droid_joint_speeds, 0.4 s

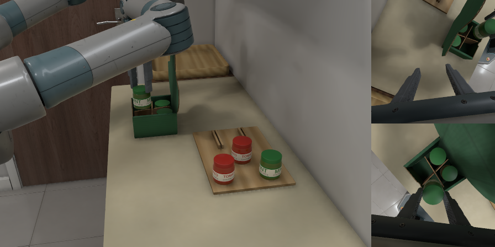R joints 101 -3 -93 85 100 -88 62, 545 148 989, 0 0 -100, 43 -90 0, 54. L joints 106 34 -103 54 -63 94 -54, 743 318 1054, -8 -23 -97, -96 -25 14, 66. Torso joints 665. Base. Camera 144 -929 1455, 41 78 -47, 88 -47 -2

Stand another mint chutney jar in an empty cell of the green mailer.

[-0.03, 0.02, -0.02, 0.06, -0.03, 0.03, 0.04, 0.65, 0.00, 0.00, 0.00, 0.00, 0.00, 0.00, 0.00, 0.48, 0.000, 0.000, 0.000, 0.000]
